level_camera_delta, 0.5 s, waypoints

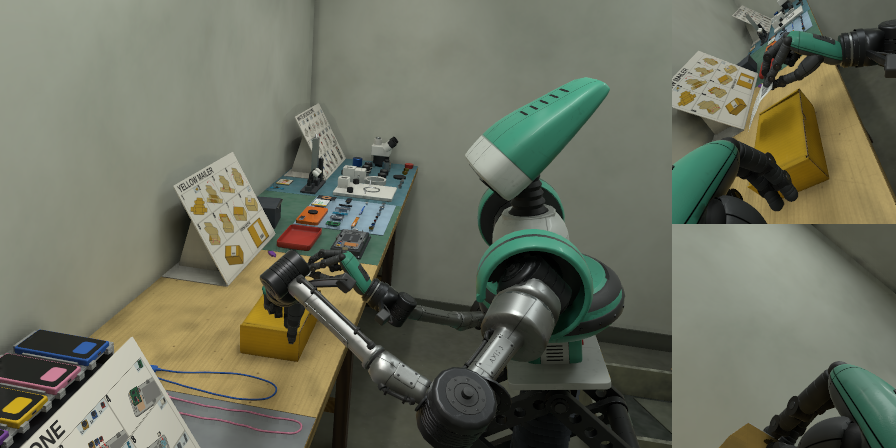R -24 579 1315, -97 17 18, -15 -98 14, 0, tips 16 40 125, 24 50 126, 6 53 125, -10 43 56, -22 42 51. L -50 589 1056, -1 99 17, 5 17 -98, 28, tips 15 -25 125, 24 -68 125, 6 -69 125, -10 -41 66, -21 -39 59. Base. Camera 1540, 2 33 94, 100 -6 0

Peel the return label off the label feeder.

R504511489495501501500t502509497i499495498m500496498r500500500l501499501 L466490613500504500508t500504500i500496500m500496500r500500500l500500500 B500500500
